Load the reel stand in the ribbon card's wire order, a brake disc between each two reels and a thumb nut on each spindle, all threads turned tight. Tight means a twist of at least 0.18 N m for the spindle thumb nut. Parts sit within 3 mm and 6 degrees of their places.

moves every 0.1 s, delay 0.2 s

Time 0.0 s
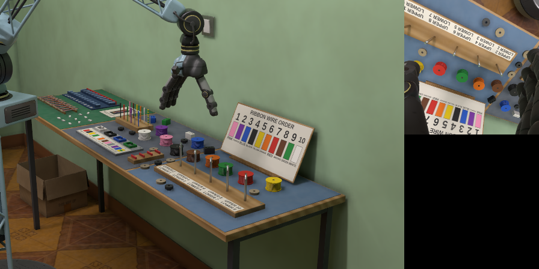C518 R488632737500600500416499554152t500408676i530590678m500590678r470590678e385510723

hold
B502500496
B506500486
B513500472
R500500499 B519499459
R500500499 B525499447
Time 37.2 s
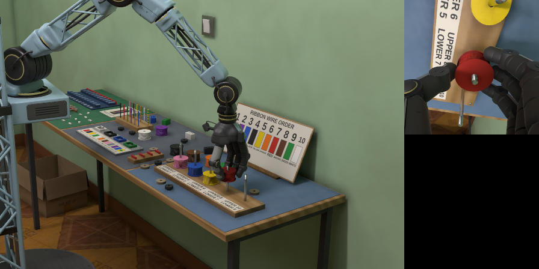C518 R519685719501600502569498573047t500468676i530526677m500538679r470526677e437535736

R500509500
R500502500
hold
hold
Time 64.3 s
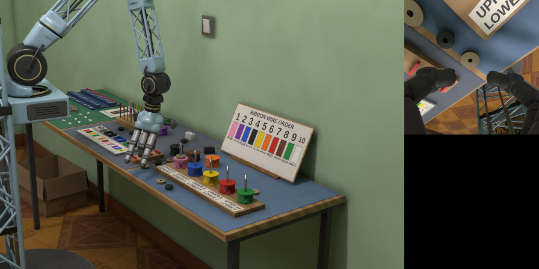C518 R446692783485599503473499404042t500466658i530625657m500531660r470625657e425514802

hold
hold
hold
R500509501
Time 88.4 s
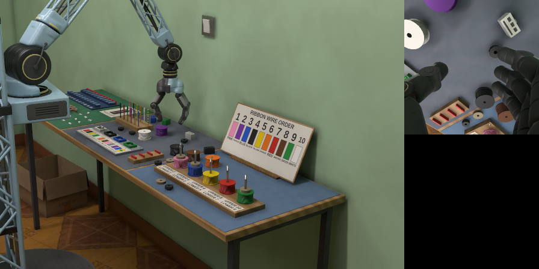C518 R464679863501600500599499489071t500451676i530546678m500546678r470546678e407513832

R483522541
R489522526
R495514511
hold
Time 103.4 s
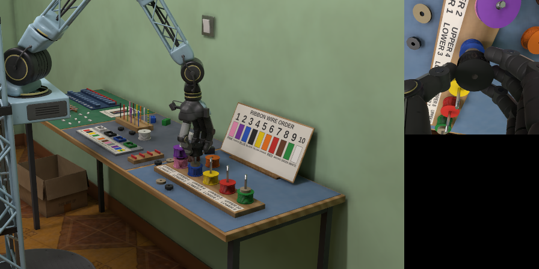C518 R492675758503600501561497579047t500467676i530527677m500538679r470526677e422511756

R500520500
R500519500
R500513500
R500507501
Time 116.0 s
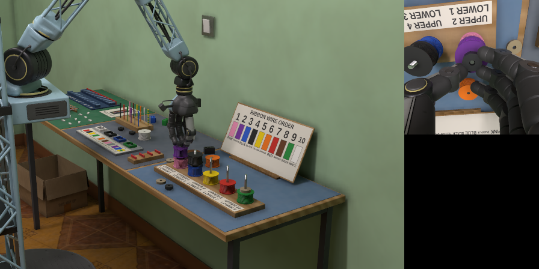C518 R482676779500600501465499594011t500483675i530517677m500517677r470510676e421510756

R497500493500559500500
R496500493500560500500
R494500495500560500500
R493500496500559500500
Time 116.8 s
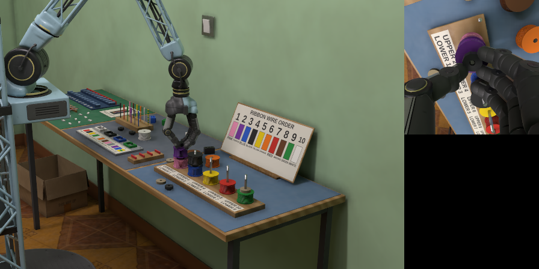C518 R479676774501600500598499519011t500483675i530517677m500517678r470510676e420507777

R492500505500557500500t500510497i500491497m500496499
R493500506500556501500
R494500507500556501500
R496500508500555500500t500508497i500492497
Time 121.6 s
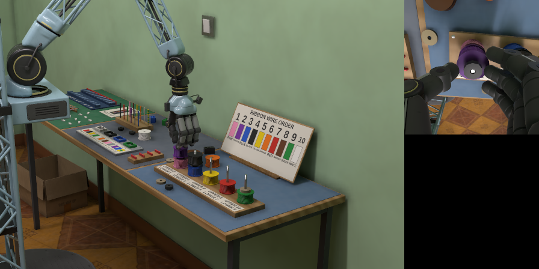C518 R478676778500600499569500427037t500469676i530529678m500529678r470529678e419508797

R500499499500444500500
R500500500500443500500
R500500500500442501500
R500500499500441501500
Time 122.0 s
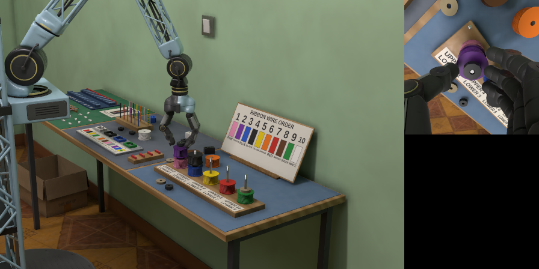C518 R478676778500600499600500501037t500469676i530529678m500529678r470529678e419507786

R500500499500441500500
R500500499500441500500
R500500500500441500500
R501500500500442500500
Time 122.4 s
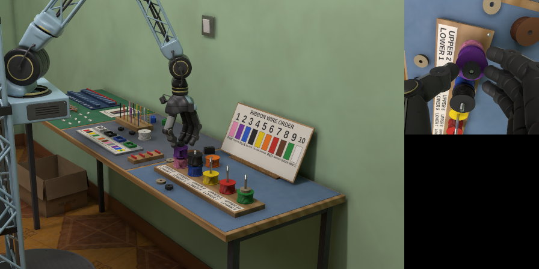C518 R478676778500600500564500577037t500469676i530529678m500529678r470529678e419506774

R500500499500443500500
R500500500500443500500
R500500500500444500500
R501500500500444500500
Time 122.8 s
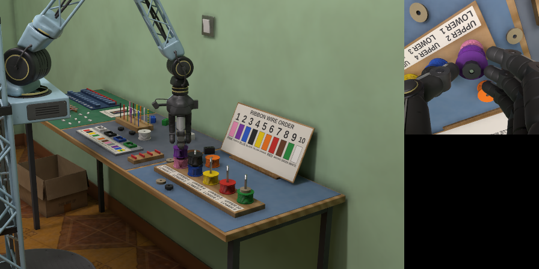C518 R479676778500600500494500600037t500469676i530529678m500529678r470529678e419507762

R501500500500445500500
R500500500500446501500
R500500500500447500500
R500500500500448500500
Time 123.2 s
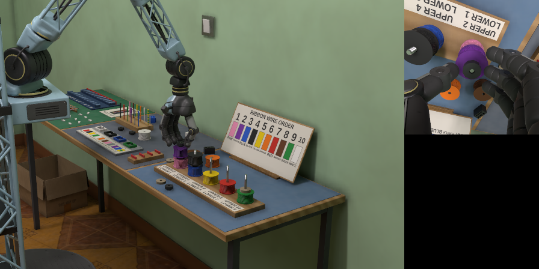C518 R479676778500600500417500556037t500469676i530529678m500529678r470529678e419510750

R500500500500452500500
R500500500500470500500
R500500500500489500500
R499500501
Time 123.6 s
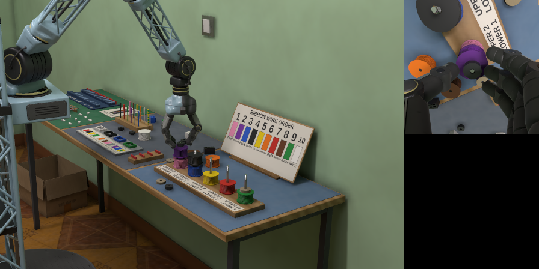C518 R479675778500600500400500493037t500469676i530529678m500529678r470529678e420514739

hold
hold
hold
R501501501t500503500i500496500m500496500r500497500
R501501502t500507500i500493500m500493500r500493500
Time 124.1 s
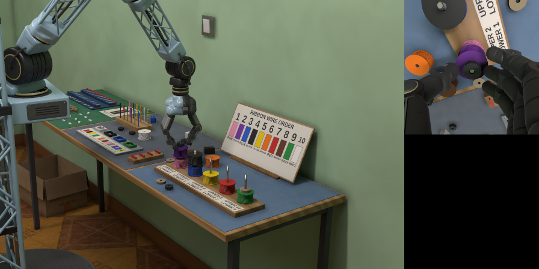C518 R479676778500600500401500484037t500469676i530529678m500529678r470529678e419515737

R501501502t500510500i500495500m500495500r500490500
Rt500504500i500495500m500495500r500495500
Rt500505500i500495500m500500499r500495500
R500500500500504500500t500504498i500497499m500496499r500499499
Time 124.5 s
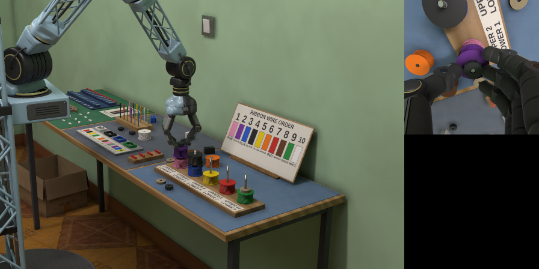C518 R479676778500600500401500484027t500475676i530524678m500525678r470522678e420515738

R500500500500522500500t500514494i500493497m500491497r500494497
R501500500500541500500t500523490i500489496m500485496r500489496
R501500500500551500500
R500499499500554500500t500521491i500493498m500483495r500492498
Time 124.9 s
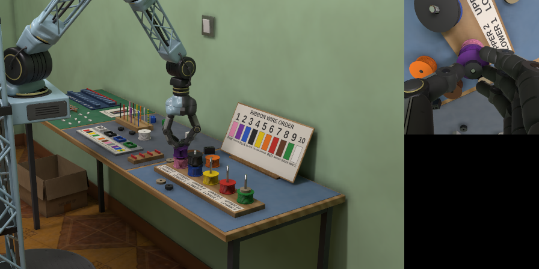C518 R479676778500600500400500505023t500478675i530518676m500525678r470518676e420515739

R499499500500555500500t500519492i500496499m500481494
R499499500500556499500t500516493i500499500m500483495r500499500
R499500500500556499500t500513495i500502501m500486496r500503501
R499499500500556500500t500511497i500504502m500487497r500504502
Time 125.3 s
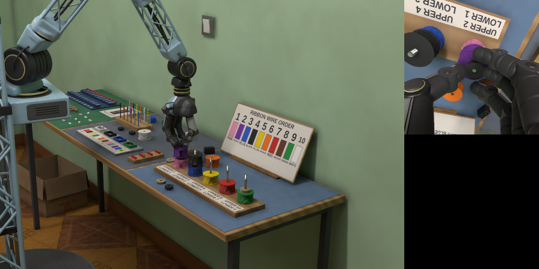C518 R480676777499600500432499574022t500481674i530509674m500526678r470508674e420511750

R499499501500557500500t500508497i500505502m500488497r500505502
R499500501500559500500t500508497
R499500501500559500500t500507498i500503501m500490498r500503501
R499500501500559500500
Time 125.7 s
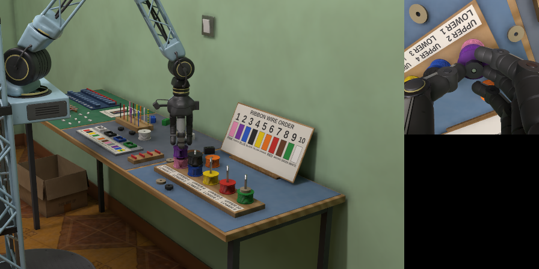C518 R479676777500600500498500600022t500480675i530512676m500526679r470512675e420508761

R499500501500560500500m500490497
R499500501500560500500t500507497i500501500
R499501501500559500500i500501500m500491497r500501500
R499501501500559500500
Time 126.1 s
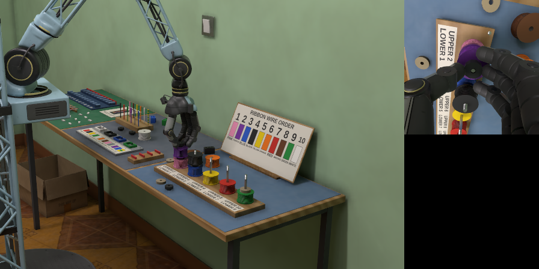C518 R478676777500600500581500558023t500478676i530515676m500525679r470514676e420507773

R499500502500559500500
R499500502500559500500t500510497i500499500m500490497r500499500
R499500502500559500500t500511497m500489497
R500500502500558500500t500511496i500498499
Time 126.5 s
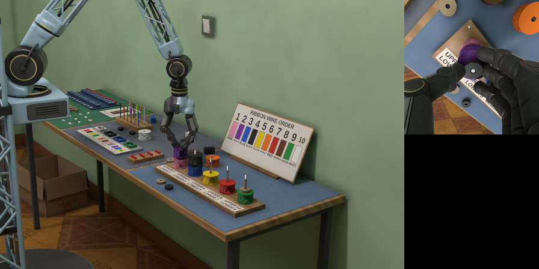C518 R478676777500600500597500476023t500478675i530516676m500525679r470515676e420507785

R500501502500556500500m500488497r500499500
R500501501500555501500t500509497i500499500m500489497
R500501501500554501500t500508497
R501501501500553500500t500507498i500501501
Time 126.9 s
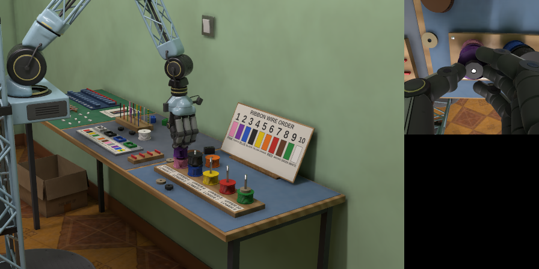C518 R478676778500600500556500417022t500479675i530514676m500525679r470514676e419508797

R500501501500553500500t500506498m500490497r500501500
R500501501500553500500
R501501501500552500500t500505498i500502500
R500501501500551500500m500491498r500501501e501514531
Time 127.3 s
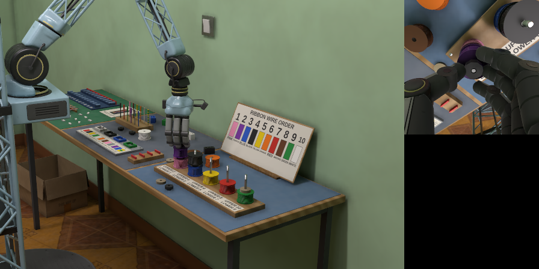C518 R478676778500600500471500404023t500479675i530515677m500525679r470514676e420512809

R500501501500550501500m500490497
R500501501500549501500t500507498
R500501501500549500500t500508498i500499500m500489497r500499500
R500501500500549500500
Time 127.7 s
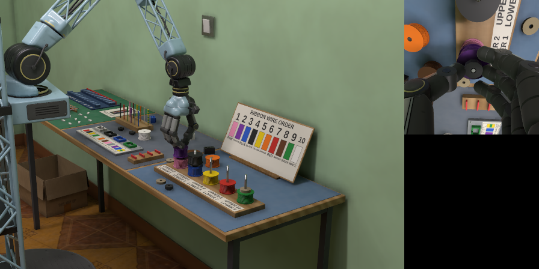C518 R479676778500600500414500449023t500478675i530516677m500525679r470515677e420517822

R500501500501548500500
R500501501501547500500t500507497m500491497
R500501501500540501500t500506498i500501500m500491498r500501500
R499501501500522501500t500505499
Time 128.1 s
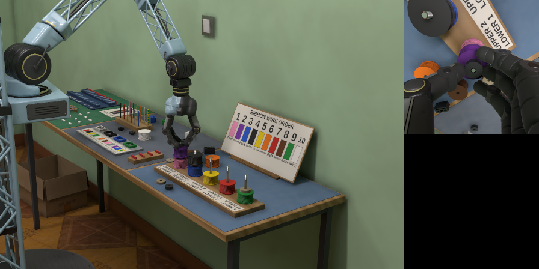C518 R480676778501600500402501518023t500479676i530515677m500525679r470515677e420523832

Rt500505499m500492498r500502500
R499501501500500500500
Rt500505498
hold
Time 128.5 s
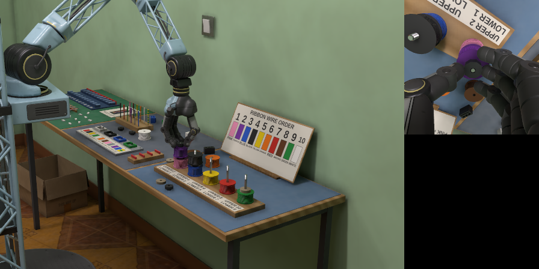C518 R480676778500600500411500545023t500478676i530516677m500525679r470516677e420527837

Rt500503499m500495499
R499502502500500500500t500501500m500499500
Rt500499500m500501500
Ri500501500r500501500
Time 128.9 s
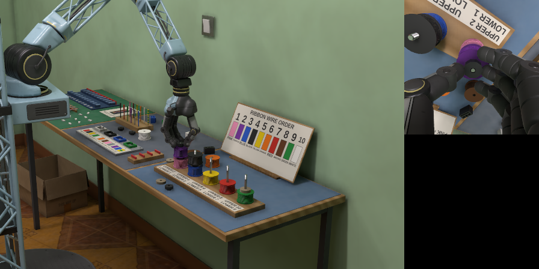C518 R480676778500600500411500545024t500478676i530516677m500525679r470516677e420527837

Rt500499500i500502500m500502500r500502500
R500501500t500499500
R499501500501492500500t500496500i500505500m500506500r500505500
R499501500500474500500t500491500i500509501m500509500r500510501
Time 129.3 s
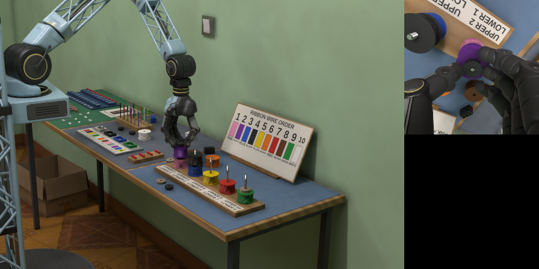C518 R480676778500600500411501546026t500476676i530517677m500525679r470518677e420527837

R498500500500459500500t500493500i500510501m500510500r500510501e500488483
R499500500500452500500m500509500
R499499500500451500500m500502500
R499499499500451500500t500500499m500497499r500502500
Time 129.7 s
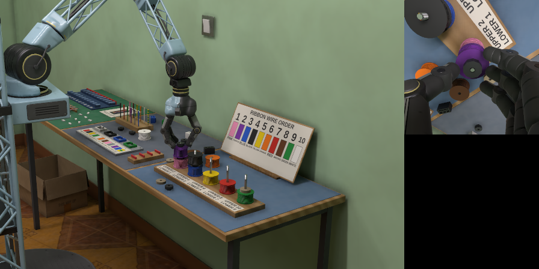C518 R479676778500600500400500506041t500469677i530526677m500534678r470527678e420524833

R499499499500451500500i500501500m500494499
R499499499500451500500m500495500
R500498499500450499500
R500498500500449499500
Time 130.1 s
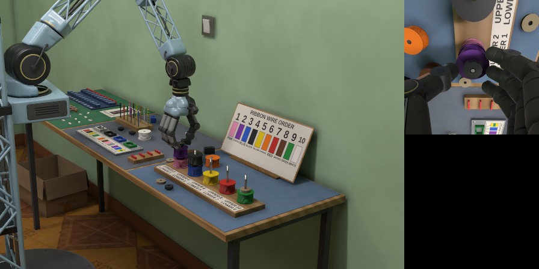C518 R479676778500600500416500446041t500469676i530528678m500533678r470529678e420518822

R500499500500448500500
R500500500500448500500
R500500500500447500500
R499499499500447500500
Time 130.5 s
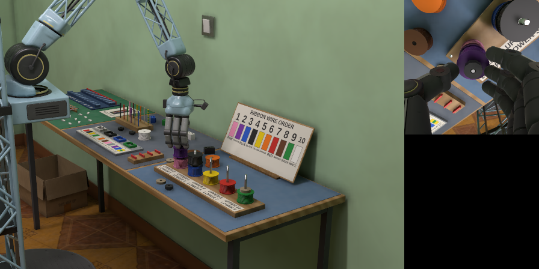C518 R479676778500600500485500401038t500469676i530529678m500530678r470529678e420512811

R500499499500446500500
R500500500500445500500
R500500500500445500500
R499500500500444500500
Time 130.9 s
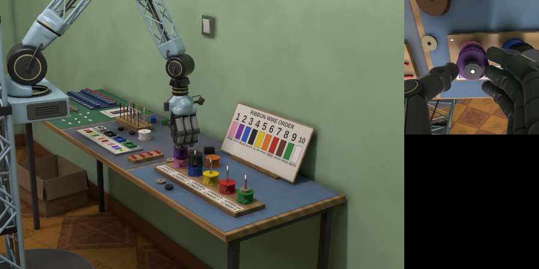C518 R479676778500600500559500420038t500469676i530529678m500530678r470529678e420509799

R499499499500444500500
R500499499500443500500
R501500499500442500500
R500500499500441500500
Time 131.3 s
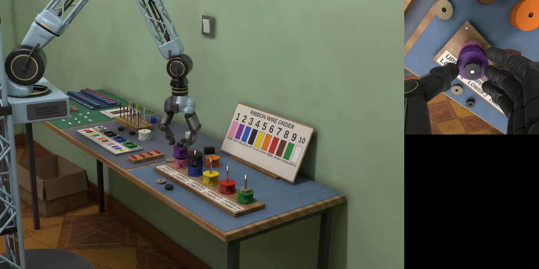C518 R478676778500600500599500489038t500469676i530529678m500530678r470529678e420507788

R500500499500441500500
R500500500500442500500
R500500500500442500500
R500500499500441501500
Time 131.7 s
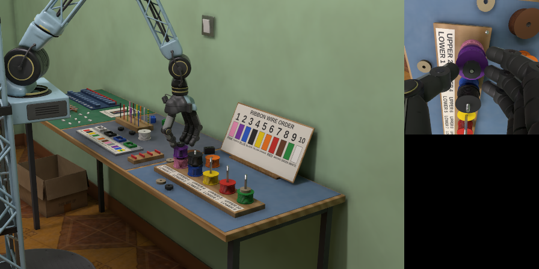C518 R479676778500600500573500568038t500469676i530529678m500530678r470529678e419506776

R500500499500441500500
R501500500500443500500
R500500500500444500500
R501500500500444500500
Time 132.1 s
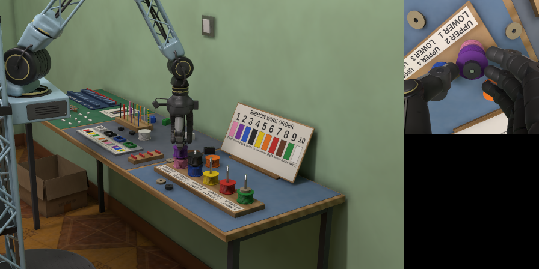C518 R479676777500600500496500600038t500469676i530529678m500530678r470529678e420507764

R501500500500444500500
R500500500500445500500
R500500500500446500500
R500501500500448500500
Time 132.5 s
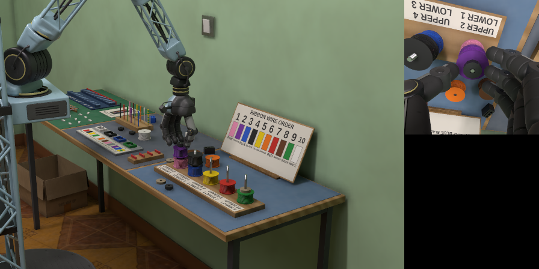C518 R479676778500600500424500565038t500469676i530529678m500530678r470529678e420510752

R500501500500449500500
R500500501500458500500
R499500500500478500500
hold
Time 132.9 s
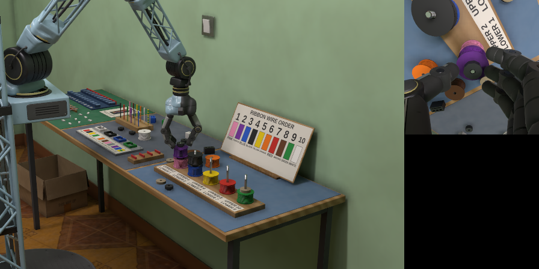C518 R479676778500600500400500495038t500469676i530529678m500530678r470529678e420514741

hold
hold
R501501502t500503500i500498500m500497500r500497500
R501501503t500506500i500494500m500493500r500494500
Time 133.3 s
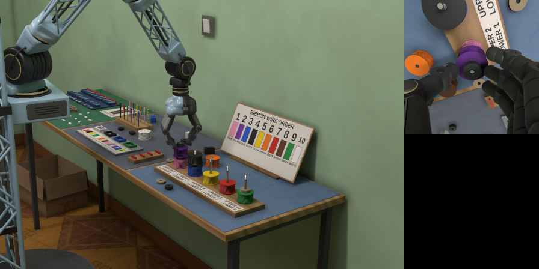C518 R479676778500600500401500484038t500469676i530529678m500530678r470529678e420515738

Rt500509500i500491500m500490500r500491500
Rt500511500i500489500m500489500r500489500
R500500500t500501500i500501500m500498499r500500499
Rt500508496i500499498m500494497r500498498
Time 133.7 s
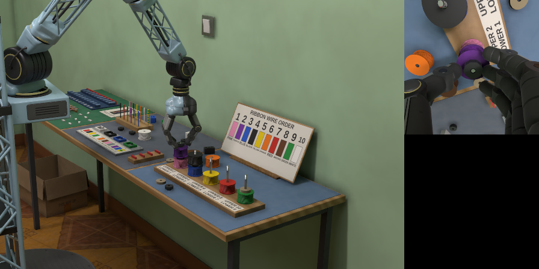C518 R479676778500600500401500484027t500475676i530523678m500525679r470523678e420515738

Rt500518491i500495497m500488495r500494497
R500501500500504500500t500525488i500489496m500484494r500489496
R500500500500522500500t500522489m500483494
R500500500500541500500t500522491i500492498m500480494r500492498
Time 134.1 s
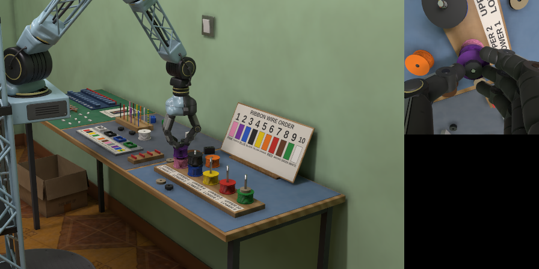C518 R479676778500600500401500484023t500479674i530518676m500526678r470517676e420515738

R499500499500552500500t500522490m500478493
R499499499500554499500t500523490i500496499m500477493r500496499
R499500499500555499500m500476492
R498500500500556500500i500498500r500498500
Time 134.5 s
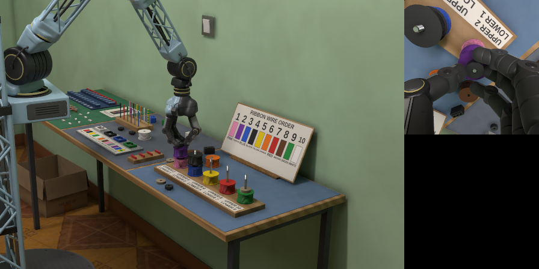C518 R480676778500600500409500541022t500481673i530509673m500527678r470508673e421513745

R498500500500557500500m500474492
R498500501500558500500
R498500501500558500500
R498500501500559500500
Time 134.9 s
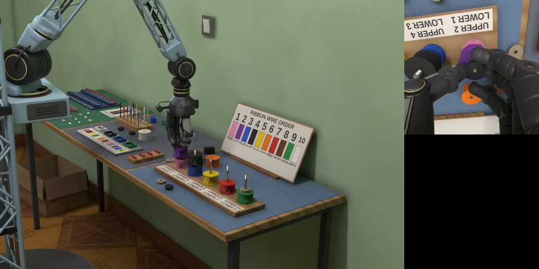C518 R480676777500600500467500594022t500482673i530507673m500527679r470506673e420509756

R499500502500560500500t500523490i500499500r500499500
R499500502500560500500
R499500502500560500500
R500501503500560500500
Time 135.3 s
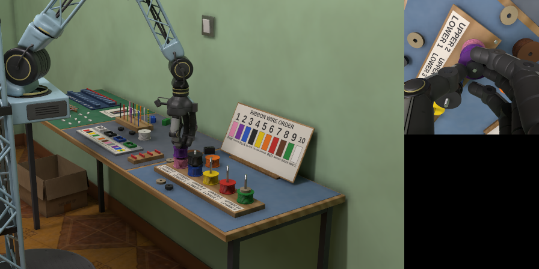C518 R479676776500600500540500592022t500481674i530506673m500527679r470506673e420507767

R500501503500560500500i500499500m500473491r500499500
R501501503499560500500
R501501503499560500500
R501501502500560500500
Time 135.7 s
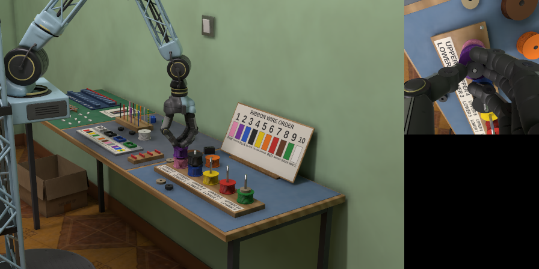C518 R478676777500600501598500519022t500482674i530506673m500527679r470505673e420507779

R502501502500560500500t500522490i500501500m500474491r500501500
R502501502500559500500
R502501502500557500500t500520491
R502501501500556500500
